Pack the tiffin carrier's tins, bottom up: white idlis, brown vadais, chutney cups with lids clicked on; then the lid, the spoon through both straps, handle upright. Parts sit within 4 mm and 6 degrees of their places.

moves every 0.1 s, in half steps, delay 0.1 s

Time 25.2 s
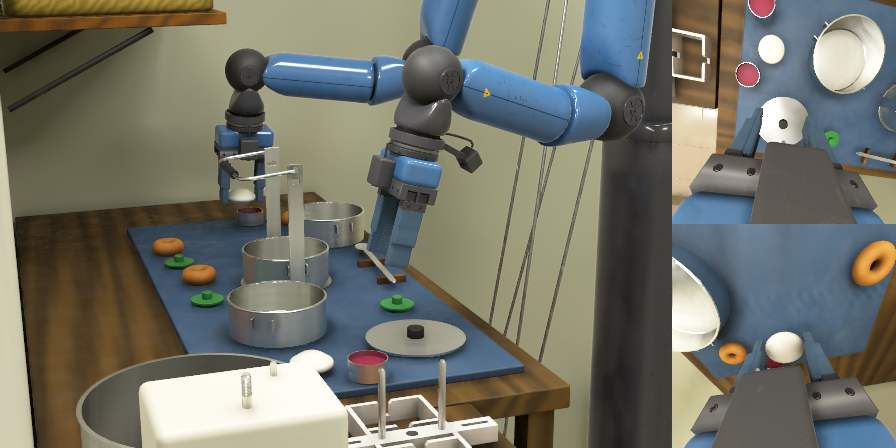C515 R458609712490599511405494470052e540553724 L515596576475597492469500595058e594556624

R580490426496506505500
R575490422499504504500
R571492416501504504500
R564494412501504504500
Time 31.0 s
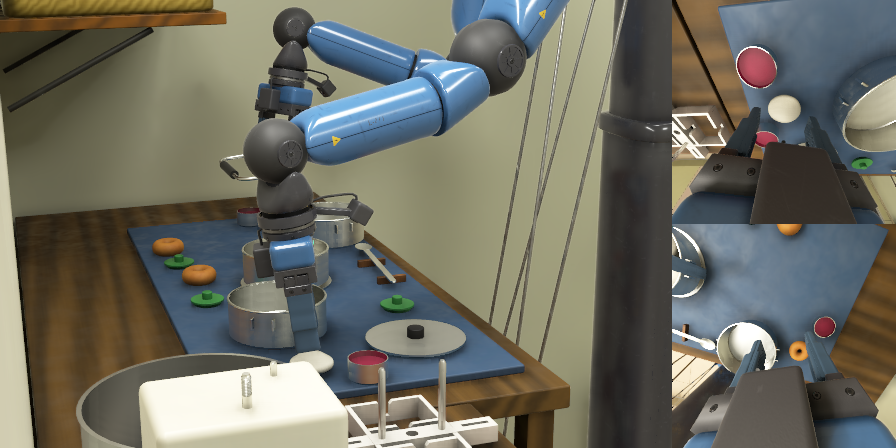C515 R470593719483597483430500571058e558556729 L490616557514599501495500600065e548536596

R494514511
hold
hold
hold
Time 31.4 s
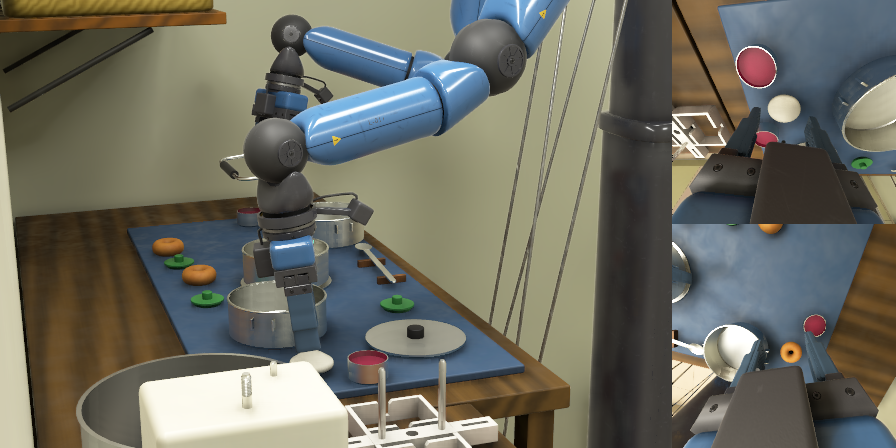C515 R468596723481597482432500573058e558556729 L490615557514599501495500600065e548536596

L499518502500502500497
L499536502500502500496
L500542500
L500540500
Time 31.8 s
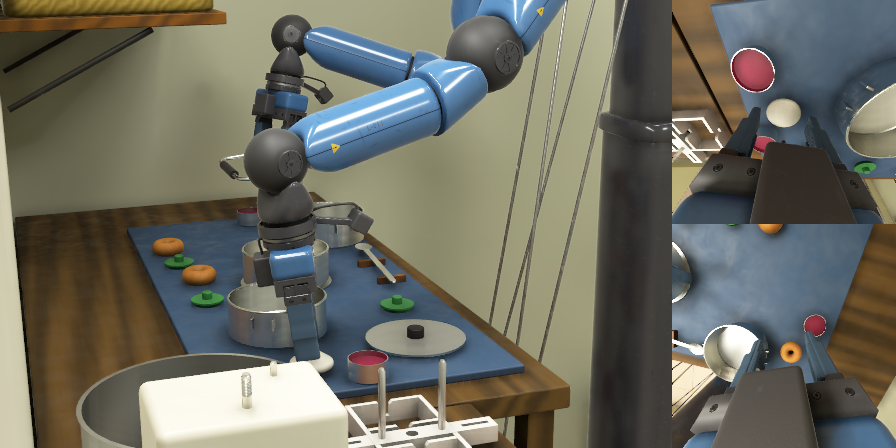C515 R468596723481597482432500573058e558556729 L490620557514599501495500600065e546534595

L500522500
L500506500
hold
L500498500498500499497
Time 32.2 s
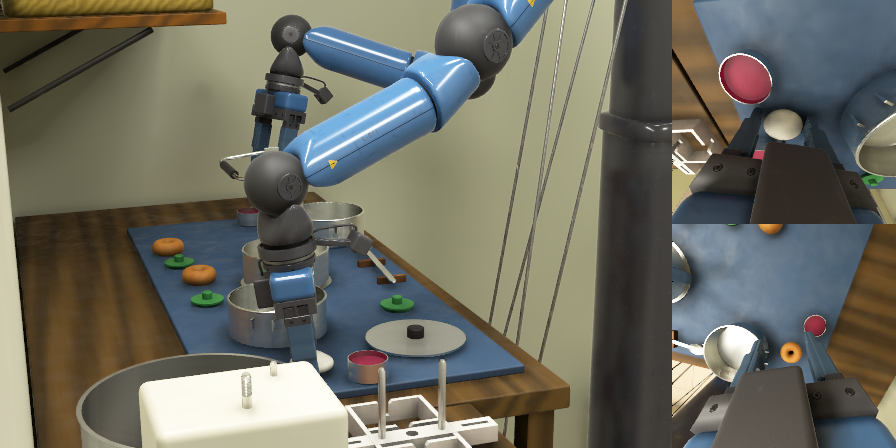C515 R468596723481597482432500573058e558556729 L490625557514599501495500600061e543531593

hold
L500500500500500500497
hold
L501498498500500500497
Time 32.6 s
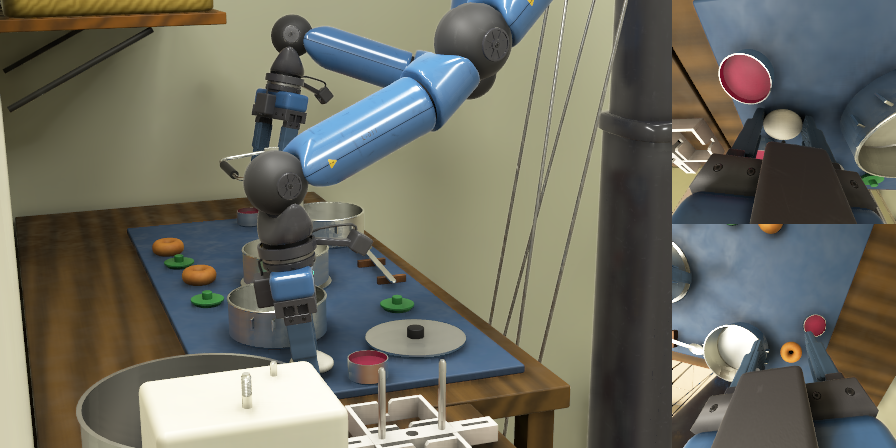C515 R468596723481597482432500573058e558556729 L490625557514599500495500600055e543530593

L500498500
hold
hold
hold
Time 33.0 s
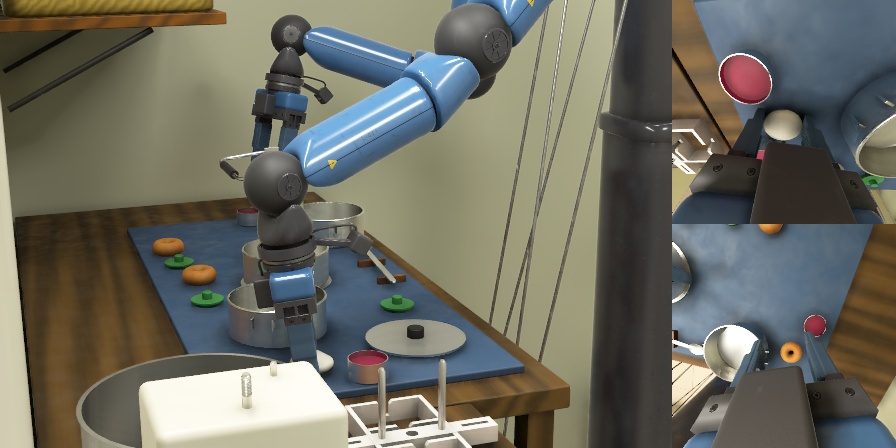C515 R468596723481597482432500573058e558556729 L490625557514599500495500600053e543530593

L500480500
L503462503500502500497
L514460522501508498496
L524460540499518497508
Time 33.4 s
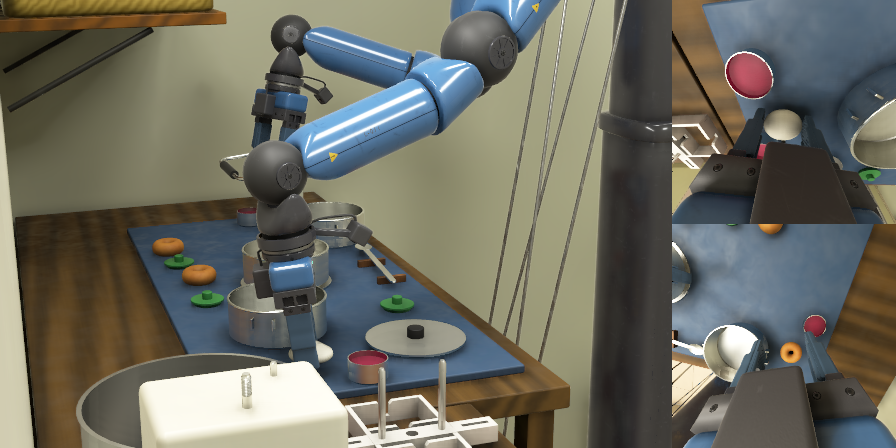C515 R468596723481597482432500573058e558556729 L490621557514599500496501600053e546534596

L536462561496526499500
L544468581494532498500
L547476592494536498500
L542482599496536501500
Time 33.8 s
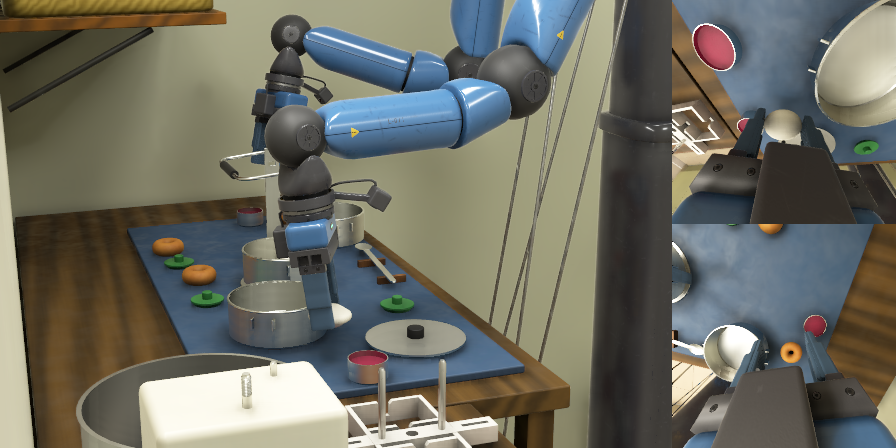C515 R468596723481597482432500573058e558556729 L497613570514599495514503599052e560546608

L535486603495534502500
L528488605495530502500
L519492606497528503500
L512494608497528503500
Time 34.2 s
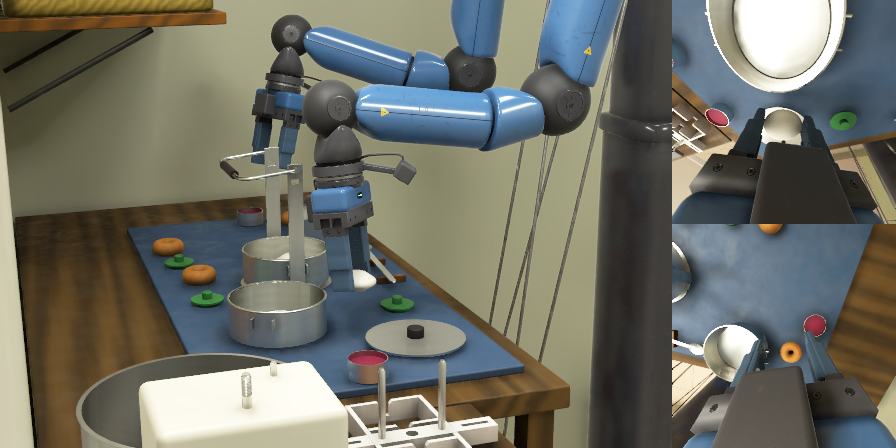C515 R468596723481597482432500573058e558556729 L505609592510599487539508592052e576553620

L504496607494528504500
L497496609495528502500
L490496611496528501500
L482498608496528501500
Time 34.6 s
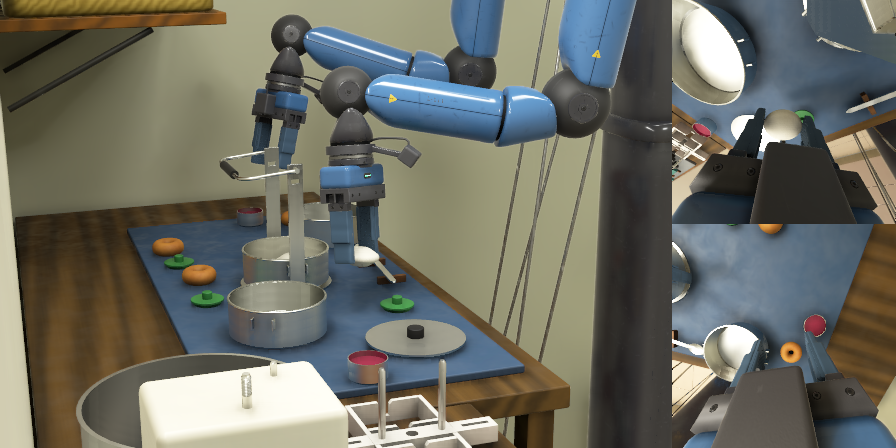C515 R468596723481597482432500573058e558556729 L506608616504598481557513581052e583555626

L468498601498526499500
L454496592501520496500
L439494566507510492500
L426494532515498488500
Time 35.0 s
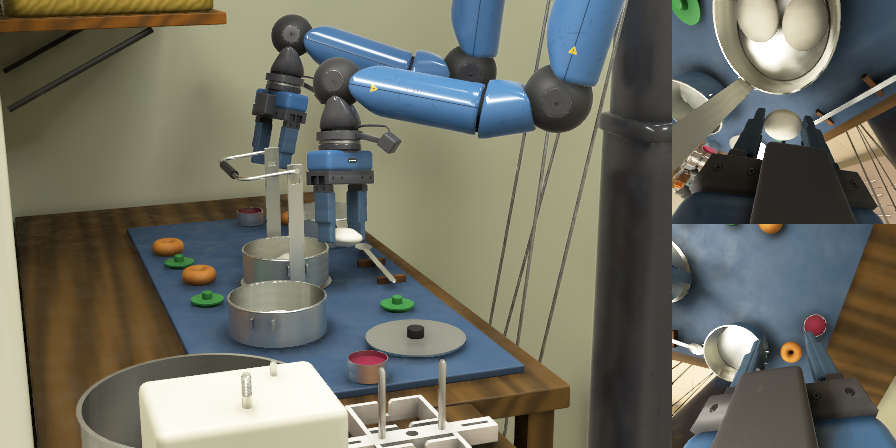C515 R468596723481597482432500573058e558556729 L499607638501598478571515569052e576553632

L433502504518490489500
L452514492515488494500
L476514490507492498500
hold
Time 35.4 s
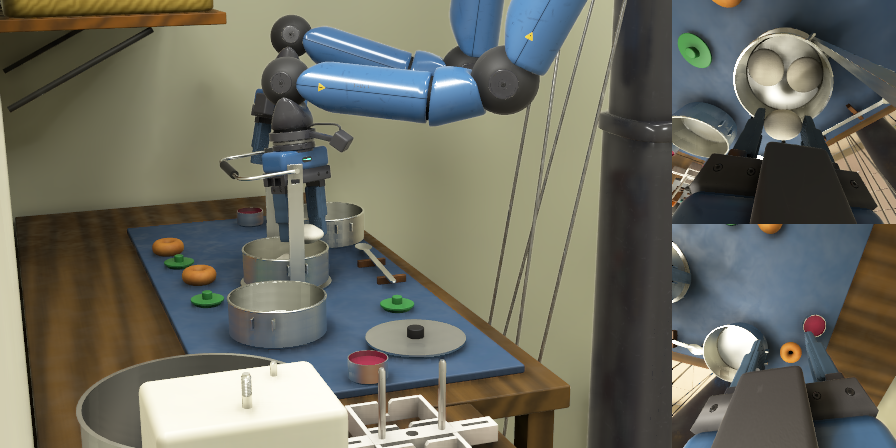C515 R468597723481597482432500573058e558556729 L485608641510599489569501573052e559547633

hold
L501498503500500500500
hold
hold
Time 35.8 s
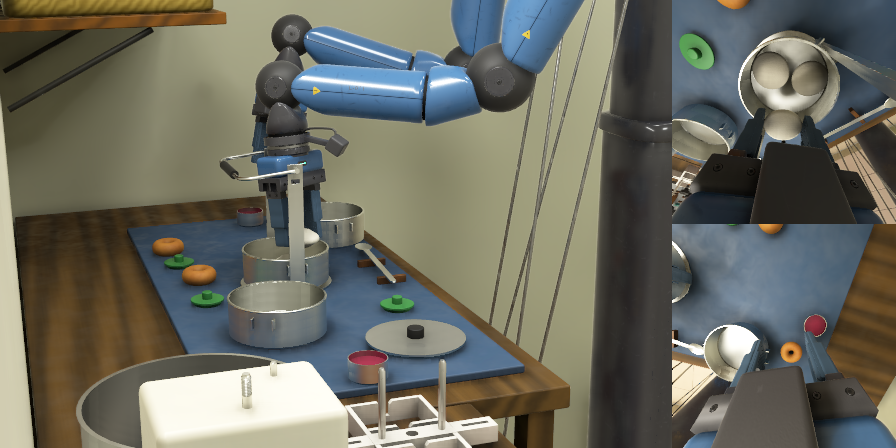C515 R468596723481597482432500573058e558556729 L485609641510599490568501574052e557547633

hold
L498518499
L498536499
L500546500
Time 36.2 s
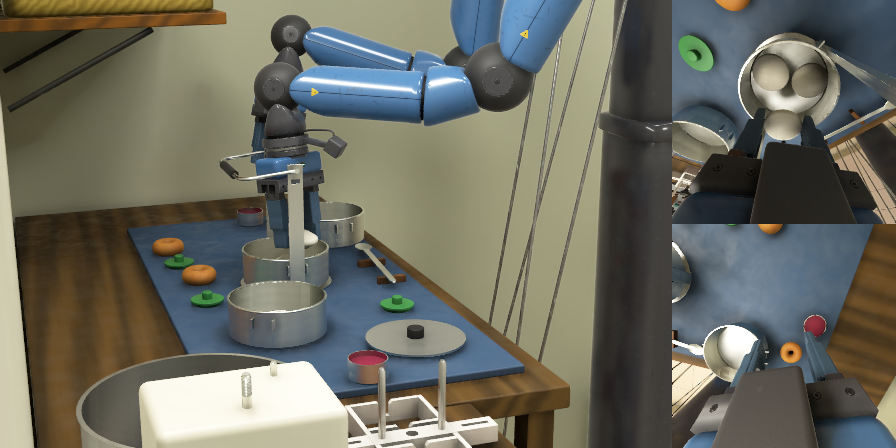C515 R468596723481597482432500573058e558556729 L484611641510599490568500574052e557546633

L500550500
L500542500
L500526500500500500510
L500512500500500500505
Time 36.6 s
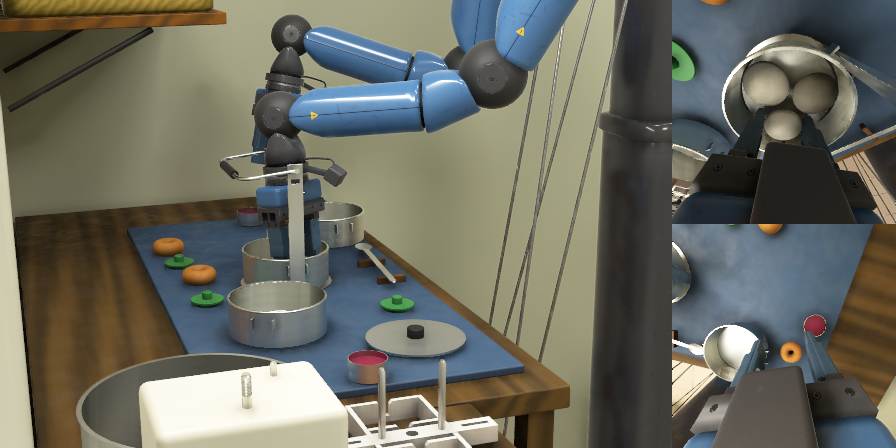C515 R468596723481597482432500573058e558556729 L484621641510599490568500574052e555545633

hold
hold
hold
hold
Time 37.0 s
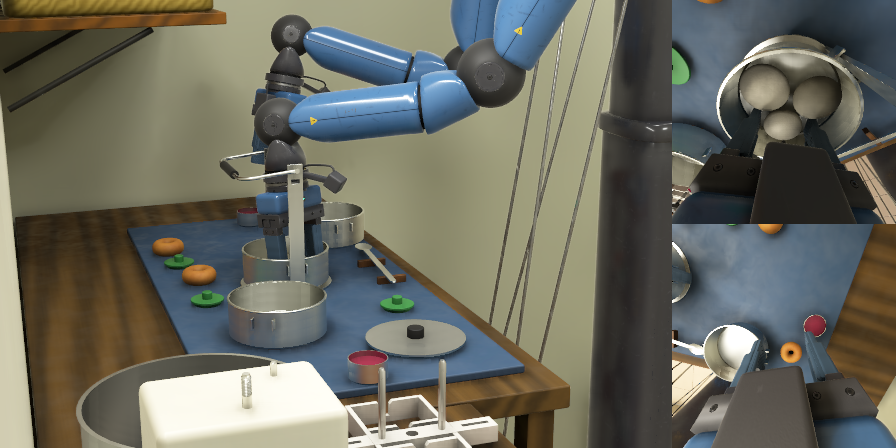C515 R468596723481597482432500573058e558556729 L484622641510599490568500574062e555545634

hold
hold
L500478500
L500456500
L502444501
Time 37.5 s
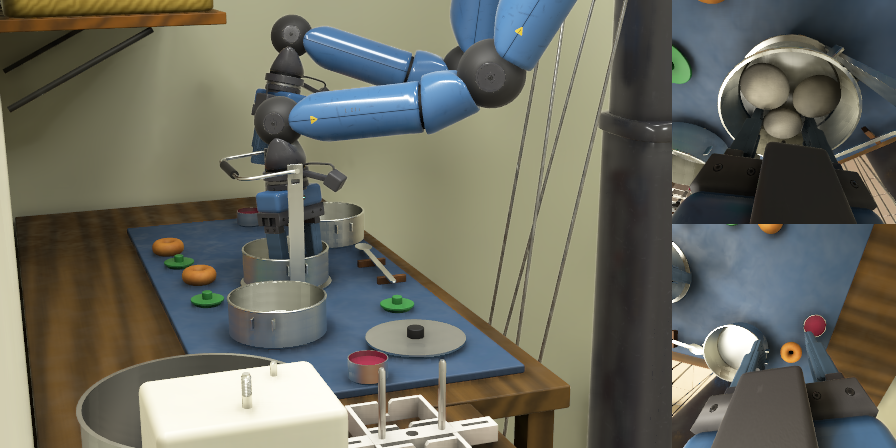C515 R468596723481597482432500573058e558556729 L484620641510599490568500574057e555545633

L508440503499502502500
L525454513499512510500
L546474520498520518500
L559488501504522525500
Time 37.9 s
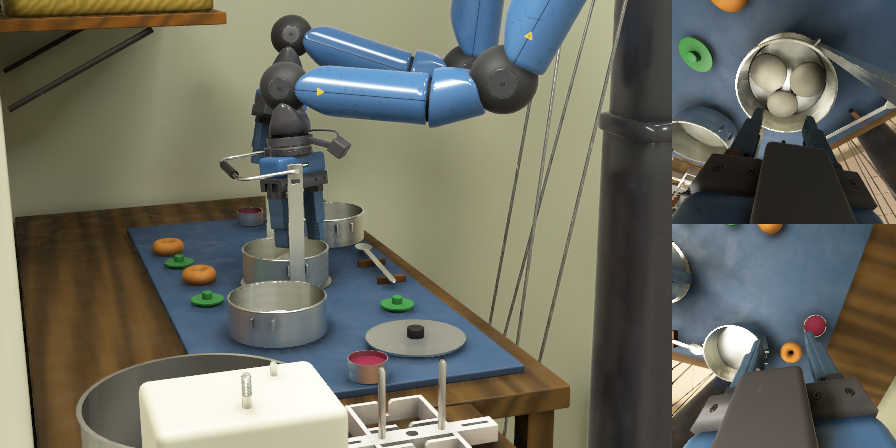C515 R468596723481597482432500573058e558556729 L486609642506599489570503571057e561548633

L561494470512518525473
L549494430523512525500
L526492399531508521500
L495494386533508514500
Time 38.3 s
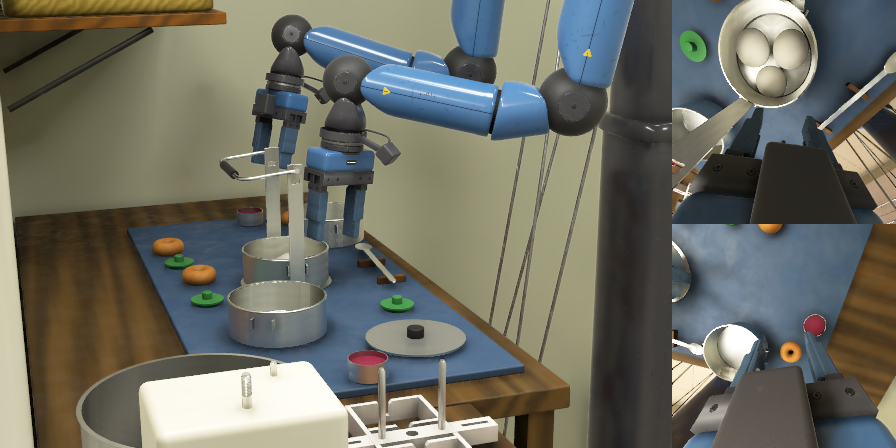C515 R468596723481597482432500573058e558556729 L498606636486599499578511562057e585555628

L471496388533512509500
L462496396531514508500
L465498405527512507500
L477510433518508504500
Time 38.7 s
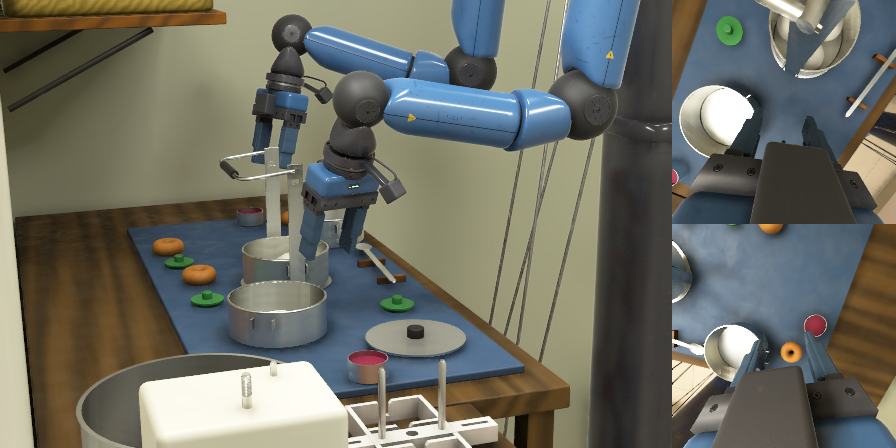C515 R468596723481597482432500573058e558556729 L494605611478594526582503557053e583555621

L490520463508504503500
L498514487
L503504499500500500500
hold
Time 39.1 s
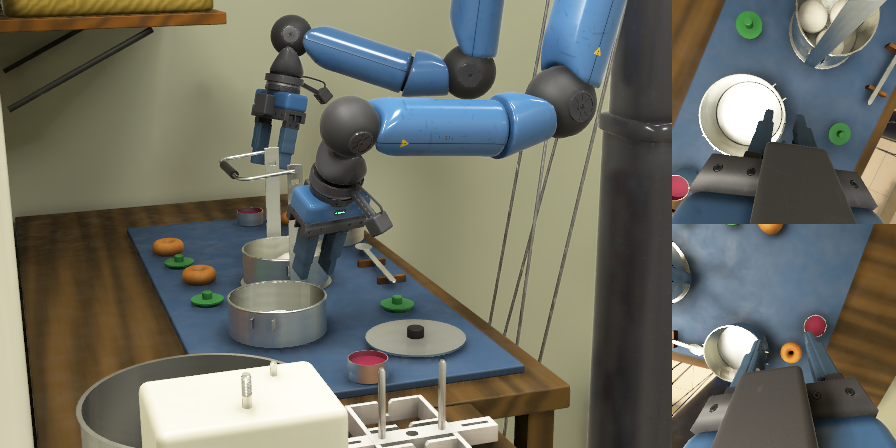C515 R468596723481597482432500573058e558556729 L491608601477591536584500554030e576553616

hold
hold
hold
L500522500
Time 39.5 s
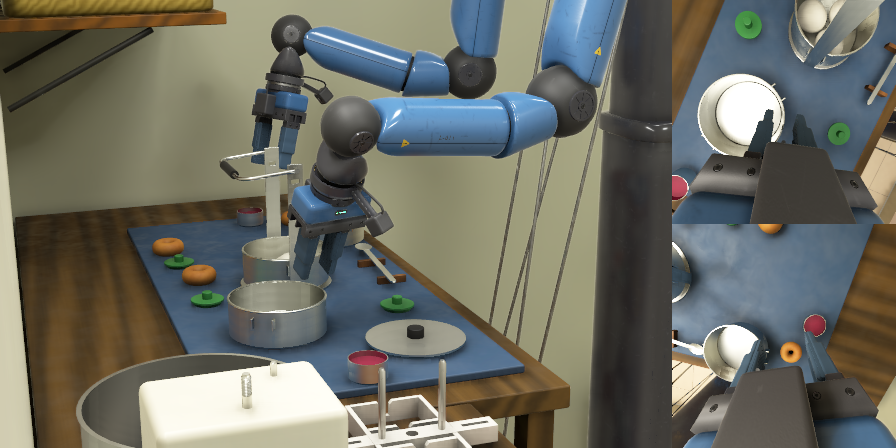C515 R468596723481597482432500573058e558556729 L491608601478591536584500554030e576553616

L501544503499498502500
L501550504
L499546502
L500528500
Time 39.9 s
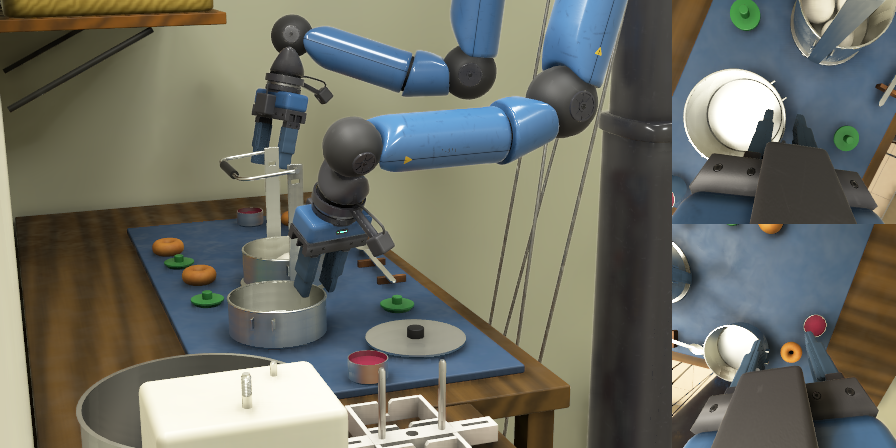C515 R468596723481597482432500573058e558556729 L491616602477591536584500554030e576553616

hold
hold
L500498500498500499470
hold
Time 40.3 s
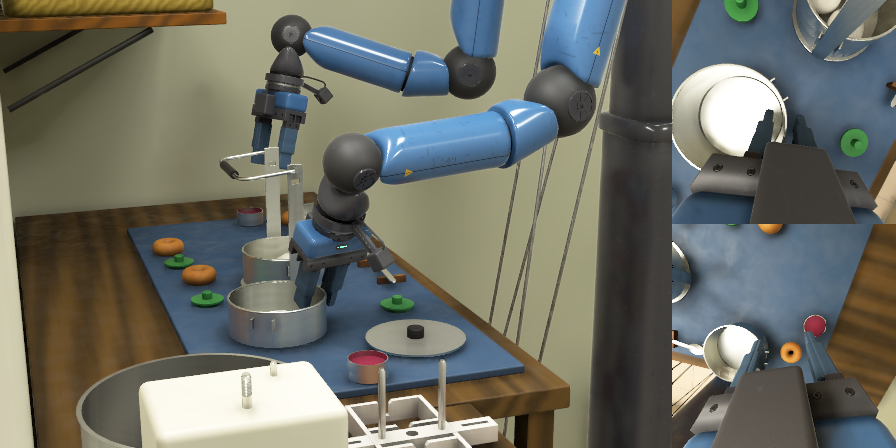C515 R468596723481597482432500573058e558556729 L491619602477591535584500555030e576553616

hold
hold
hold
hold
